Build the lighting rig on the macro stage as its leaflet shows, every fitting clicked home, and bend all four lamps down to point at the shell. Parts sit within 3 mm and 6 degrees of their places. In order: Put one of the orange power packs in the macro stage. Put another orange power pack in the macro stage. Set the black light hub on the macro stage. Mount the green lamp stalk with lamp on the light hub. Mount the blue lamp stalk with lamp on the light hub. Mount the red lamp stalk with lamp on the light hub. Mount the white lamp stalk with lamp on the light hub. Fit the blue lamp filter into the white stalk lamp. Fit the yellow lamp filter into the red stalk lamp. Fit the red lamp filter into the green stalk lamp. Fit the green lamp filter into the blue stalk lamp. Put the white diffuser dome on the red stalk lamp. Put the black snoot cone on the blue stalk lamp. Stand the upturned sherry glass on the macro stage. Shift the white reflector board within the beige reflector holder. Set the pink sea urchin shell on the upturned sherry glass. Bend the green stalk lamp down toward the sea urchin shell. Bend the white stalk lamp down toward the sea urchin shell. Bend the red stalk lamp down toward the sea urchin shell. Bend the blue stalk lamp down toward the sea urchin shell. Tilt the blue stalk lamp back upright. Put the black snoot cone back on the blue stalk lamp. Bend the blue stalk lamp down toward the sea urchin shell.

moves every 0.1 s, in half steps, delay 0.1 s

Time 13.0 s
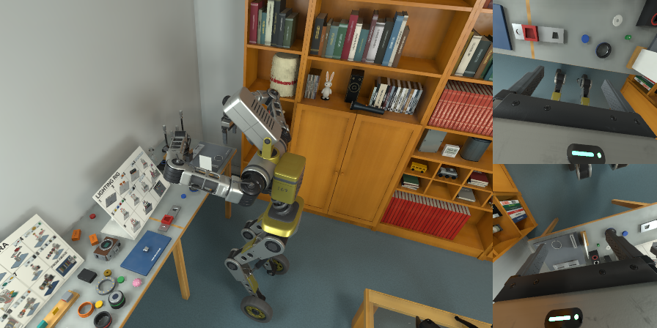C538 R483732598500600500462500408110e540689641 L427753545500600500538500592110e436690473

hold
L507500496
L517498492
L521496491
L523496491
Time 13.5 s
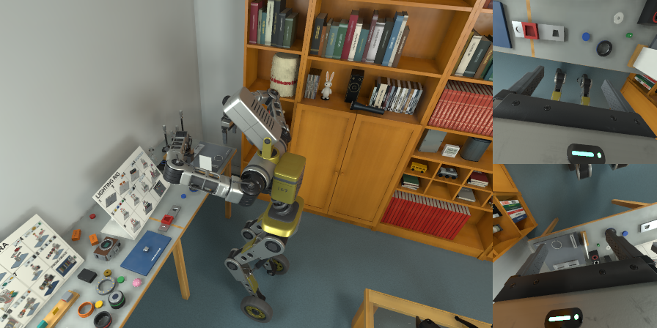C538 R483732598500600500462500408110e540689641 L429753544500600500538500592110e436690472

L517496494
hold
hold
hold
R500506500 L500508500
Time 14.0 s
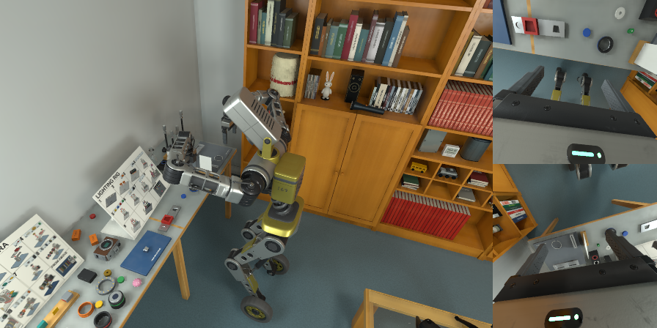C538 R483732598500600500462500408110e540689641 L432752543500600500538500592110e436689471

R500520500e500518500 L500522500e500518500
R500536500e500536500 L500536500e500534500
R500544500e500544500 L500544500e500544500
R500542500e500542500 L500540500e500542500
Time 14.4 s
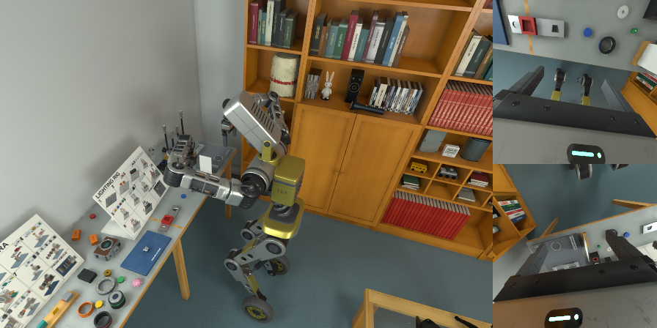C538 R483738598500600500462500408110e540692641 L432758543500600500538500592110e436693471

R500532500e500536500 L500532500e502534500
Le502516500
hold
hold
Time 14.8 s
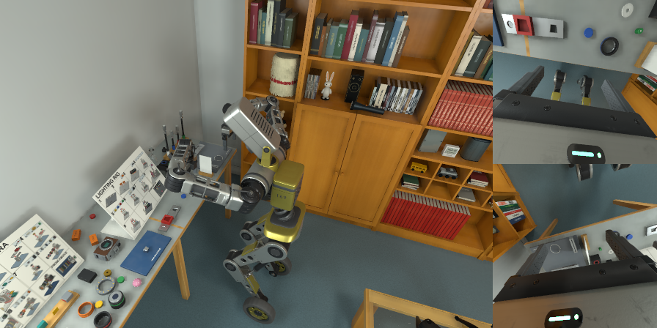C538 R483743598500600500462500408110e540700641 L432763543500600500538500592110e436700471

R500502500
hold
hold
B500500504
B499500512
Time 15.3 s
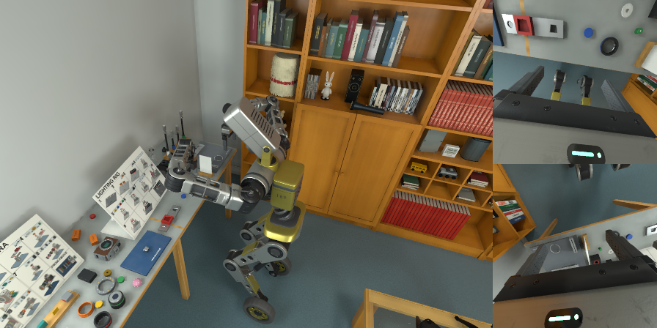C538 R483743598500600500462500408110e540699641 L432763543500600500538500592110e436700471

B499500521
L500500498 B498500529
B497500536
L500500498 B497500544
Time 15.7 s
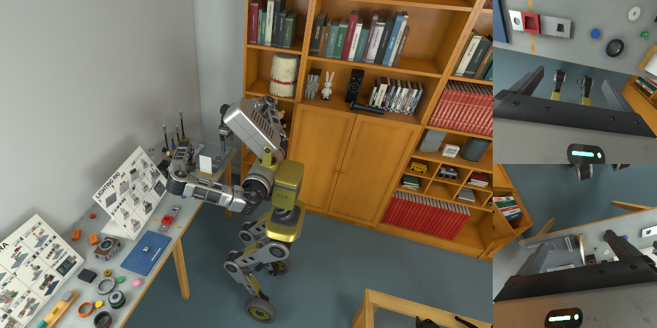C538 R479743594500600500467500406110e533700640 L431763536500600500533500594110e439700465

R500500498 B497500551
R498500498 B496500558
B496500564
L500500498 B495499569
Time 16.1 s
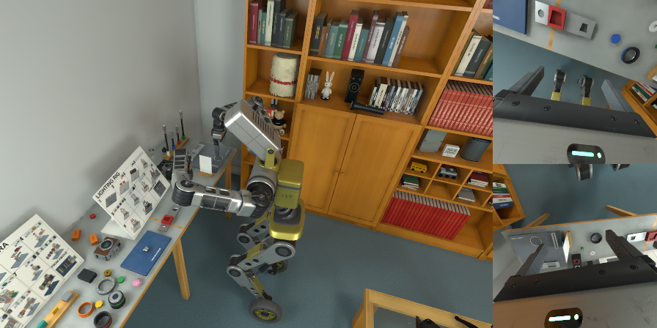C538 R469743584500600500481500402110e516699637 L430763519500600500519500598110e449700450

B495499574
R500500500 B495500577
B495500580
B495500582
